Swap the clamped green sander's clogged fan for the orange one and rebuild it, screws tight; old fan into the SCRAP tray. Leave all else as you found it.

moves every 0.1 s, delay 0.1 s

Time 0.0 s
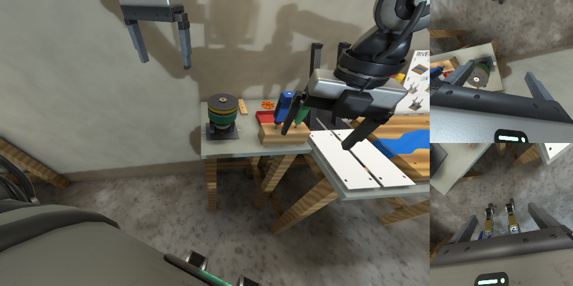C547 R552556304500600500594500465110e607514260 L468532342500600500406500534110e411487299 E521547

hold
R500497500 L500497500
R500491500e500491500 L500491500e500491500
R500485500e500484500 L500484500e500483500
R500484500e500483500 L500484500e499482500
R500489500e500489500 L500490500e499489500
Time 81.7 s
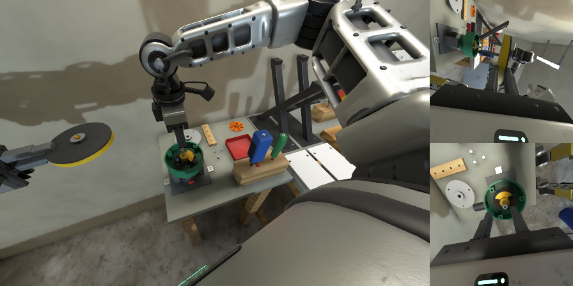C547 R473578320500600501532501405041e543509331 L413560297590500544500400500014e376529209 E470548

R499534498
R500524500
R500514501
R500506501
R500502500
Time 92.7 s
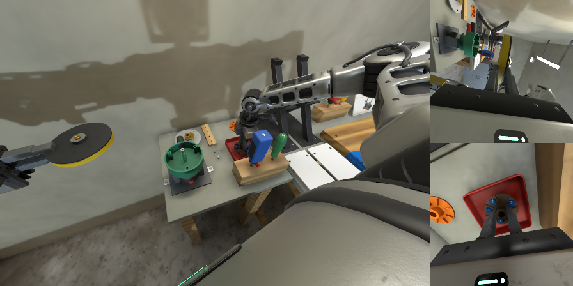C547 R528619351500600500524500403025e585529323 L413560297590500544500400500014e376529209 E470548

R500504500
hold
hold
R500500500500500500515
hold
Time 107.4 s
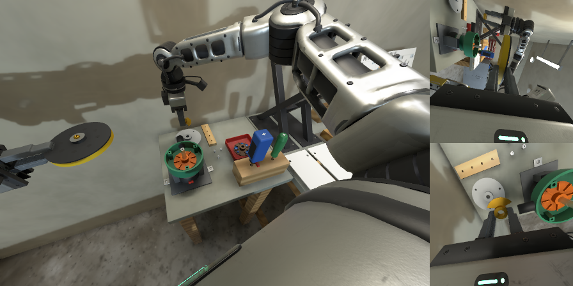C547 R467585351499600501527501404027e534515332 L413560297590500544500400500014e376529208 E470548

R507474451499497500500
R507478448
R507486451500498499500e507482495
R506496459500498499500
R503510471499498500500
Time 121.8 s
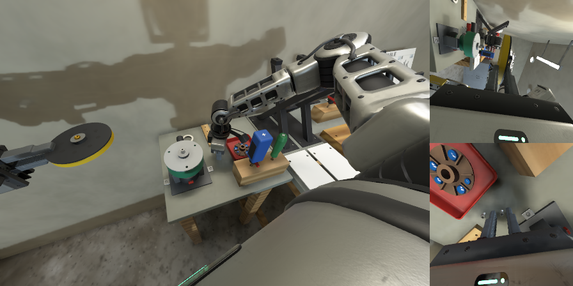C547 R503621339500600500481500402022e564528332 L413560297590500544500400500014e376529208 E470548

hold
R500500500500500500478
hold
hold
hold
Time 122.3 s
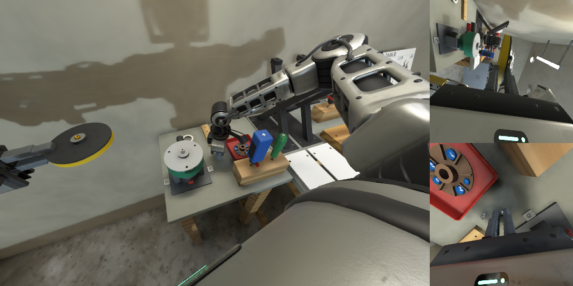C547 R503622339500600501481501402010e563528332 L413560297590500544500400500014e376529208 E470548

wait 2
R500493500
R500484500
R500470499
R499459498
R496452495
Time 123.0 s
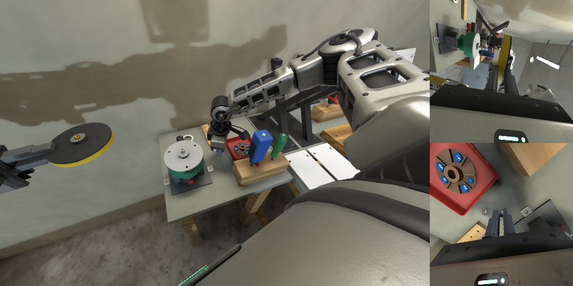C547 R503614339500600501481501402010e566525331 L413560297590500544500400500014e376529208 E470548

R493451491e506476495
R490455486e498478497
R486460481e495480498
R481465476
R477469471
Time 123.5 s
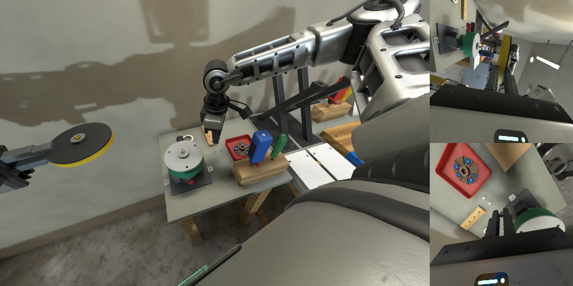C547 R498589332500600501481501402010e567513329 L413560297590500544500400500014e376529208 E470548

R474474466
R472480462
R472488463
R474498467e466490500
R481513476e472497501
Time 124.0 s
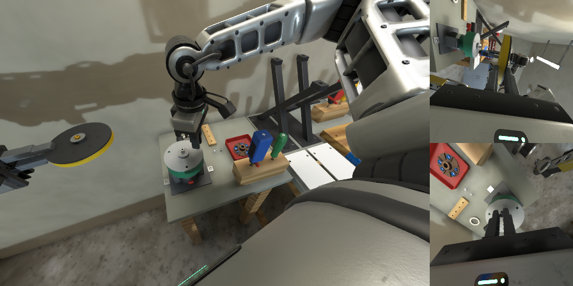C547 R484576314501600501481501402010e552505329 L413560297590500544500400500014e376529208 E470548

R489523487
R496523494
R499518499
R500509500
hold
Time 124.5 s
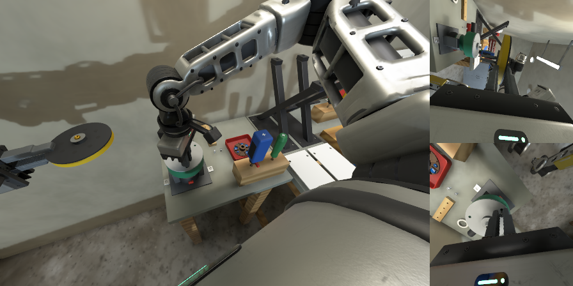C547 R479586306500600501481501402010e542507330 L413560297590500544500400500014e376529208 E470548

hold
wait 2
R500503501
R500506501499500501500
R500508500
R500507500
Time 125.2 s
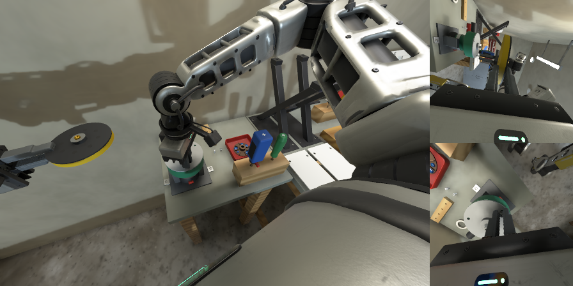C547 R479588306500600500481500402010e542508331 L413560297590500544500400500014e376529208 E470548

R500504500
hold
R500500500
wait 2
R500502500
R500503500500500500511
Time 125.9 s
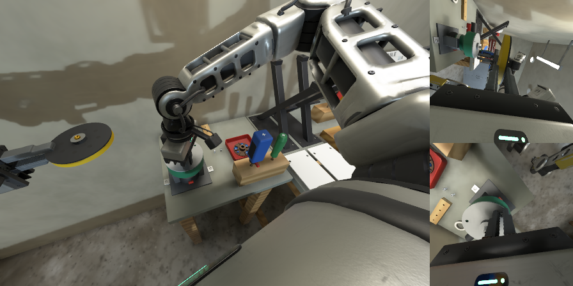C547 R479589306499600500481500402010e542509331 L413560297590500544500400500014e376529208 E470548

hold
hold
hold
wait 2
R500493500
R501485501500499500500
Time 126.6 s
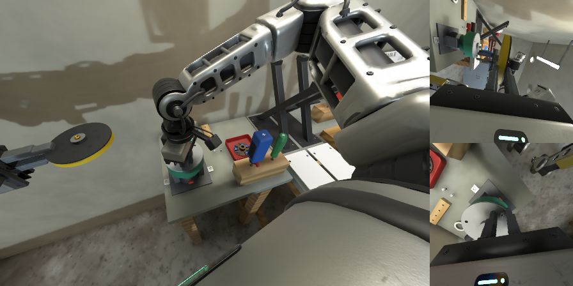C547 R479590306499600500481500402021e542510331 L413560297590500544500400500014e376529208 E470548

R505480507501497500500
R511480516500494500500
R520488531500488500500
R528497544500484500500
R530504547500483500500e537510497
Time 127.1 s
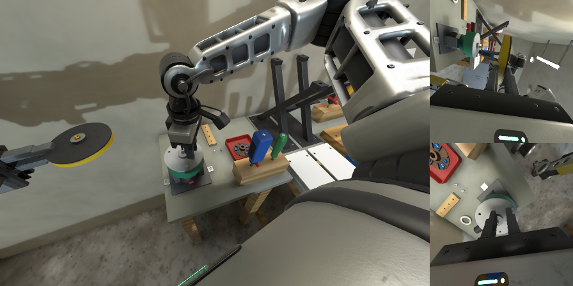C547 R483582314499600500491500400021e552508330 L413560297590500544500400500014e376529209 E470548

R529509545500483500500e530510496
R526514540501484499500
R523520536501486499500
R520525531500488500500
R517531526500490500500
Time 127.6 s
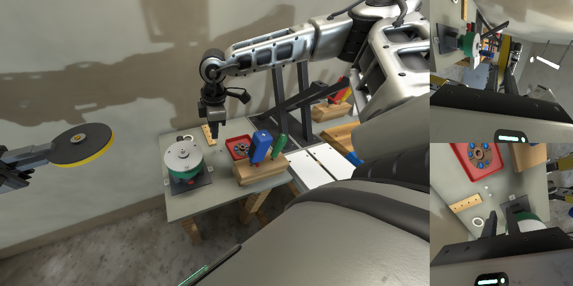C547 R498588338500600500521500402021e568514329 L413560297590500544500400500014e376529208 E470548

R513537521501492500500
R510542516501493500500
R507544511500495500500e493516504
R504543507e491514504
R501533503
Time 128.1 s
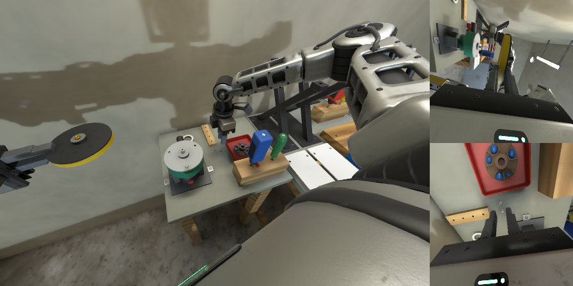C547 R505609349500600500535500406021e568524330 L413560297590500544500400500014e376529208 E470548

R500521500
R500509500
hold
hold
hold
hold
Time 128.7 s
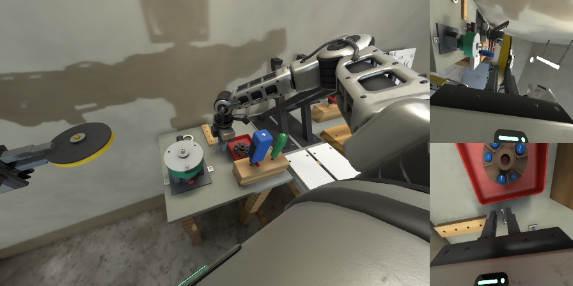C547 R505619350500600500535500406021e565528331 L413560297590500544500400500014e376529208 E470548

R500502500500499500500
R500505501
R500506501
R500506500
hold
hold
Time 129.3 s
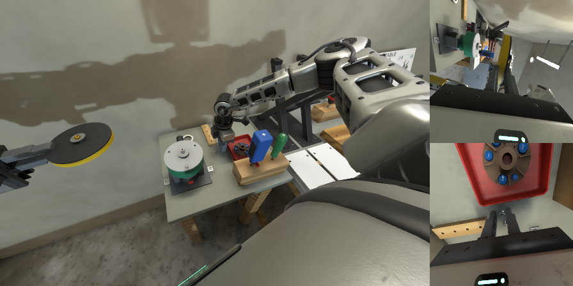C547 R505621350500600500536500407021e565529331 L413560297590500544500400500014e376529208 E470548

R500500500501500500479
hold
R500500500500500500500
hold
hold
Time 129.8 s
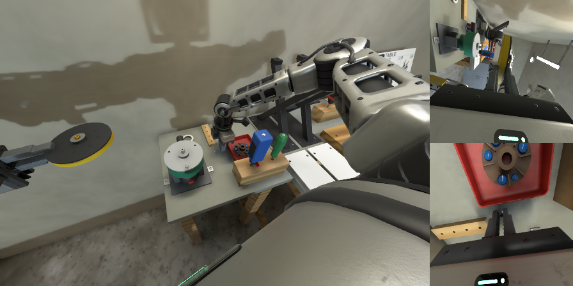C547 R506622350500600500536500407010e565529331 L413560297590500544500400500014e376529208 E470548

hold
R500493500
R499484499
R497471497
R495461495
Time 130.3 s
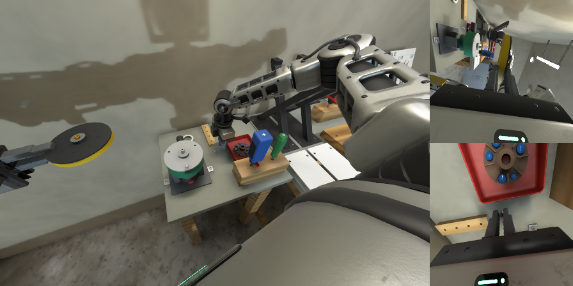C547 R505617349500600500536500407010e566528331 L413560297590500544500400500014e376529208 E470548

R489455490
R483454484e495478499
R476458478
R470462474
R467466471
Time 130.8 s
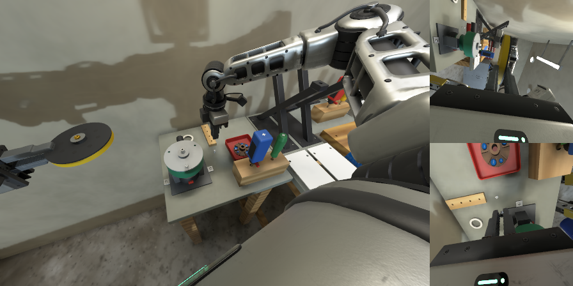C547 R496593341500600501536501407010e565517330 L413560297590500544500400500014e376529208 E470548

R468470470
R475484476
R483498485
R491508493
R497511498
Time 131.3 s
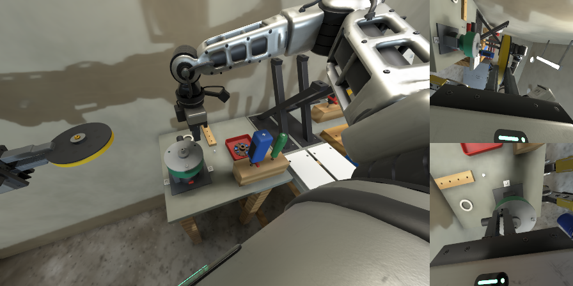C547 R483584328500600500536500407010e553511331 L413560297590500544500400500014e376529208 E470548

R500508499e498499500
Re500499500
hold
hold
R500503500
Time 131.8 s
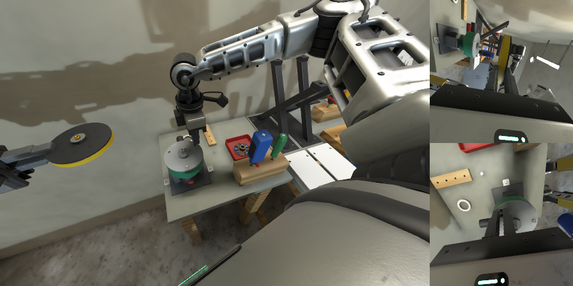C547 R482586328500600500536500407010e552512332 L413560297590500544500400500014e376529208 E470548

R500506500
R500508500500501500500
R500507500
R500504500500500500500
hold
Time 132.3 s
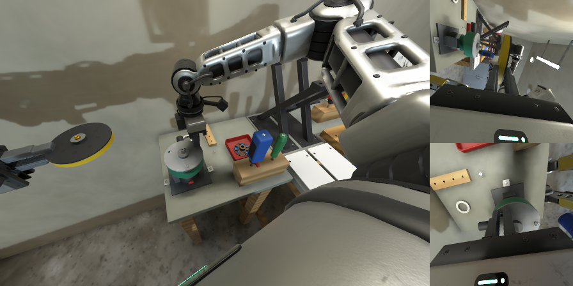C547 R482590328500600500535500406010e551514332 L413560297590500544500400500014e376529208 E470548

hold
R500501500
R500503500500500500511
hold
hold
hold
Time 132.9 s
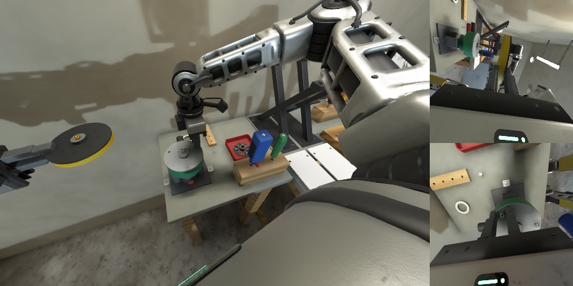C547 R482591328500600500536500407021e551514332 L413560297590500544500400500014e376529208 E470548

R500493500
R500486501
R503482504
R508485509
R517498519
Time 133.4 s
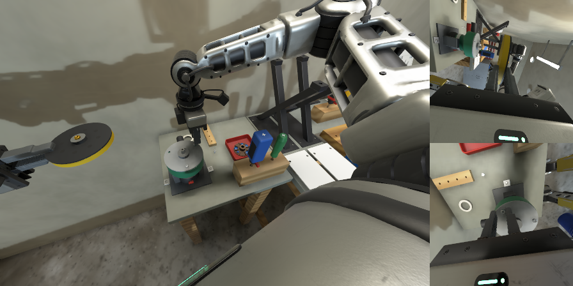C547 R483585330500600500536500407021e553512332 L413560297590500544500400500014e376529209 E470548

R524513527e521506498
R526526529
R524533527
R520540522
R514545516
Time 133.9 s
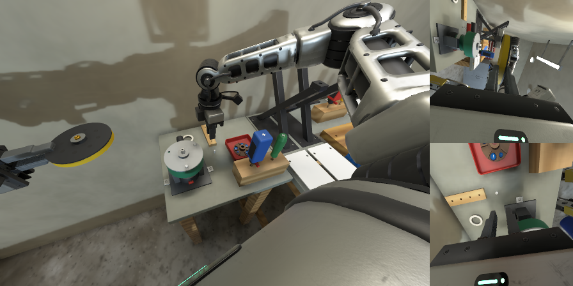C547 R495596344500600500536500407021e562517331 L413560297590500544500400500014e376529208 E470548

R508546509
R504544504
R501533501e490513503
R500520501
R500509500
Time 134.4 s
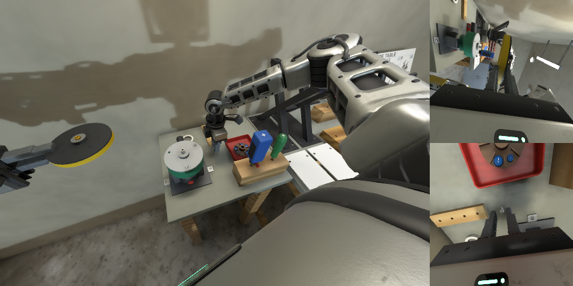C547 R499618347500600500536500407021e560528332 L413561297590500544500400500014e376529208 E470548

hold
R499499500
hold
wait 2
R500502500 Le500504499
R500505500
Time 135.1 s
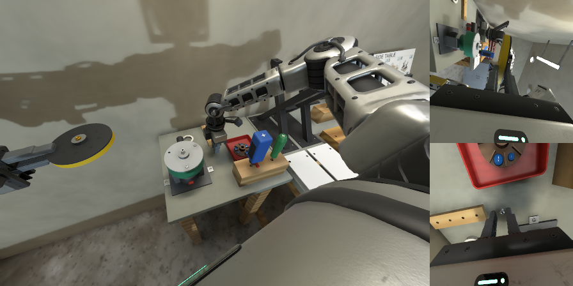C547 R498620347500600500536500407021e559529333 L413561297590500544500400500014e376529209 E470548

R501506500
R500505500500500500479
hold
hold
hold
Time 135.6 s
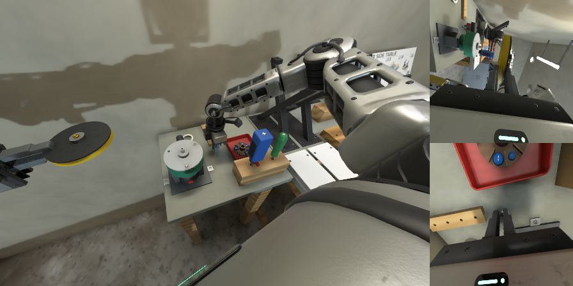C547 R498621347500600500536500407009e559530333 L413559297590500544500400500014e376529208 E470548

hold
hold
R500494500
R500484500
R499469499
R497458497
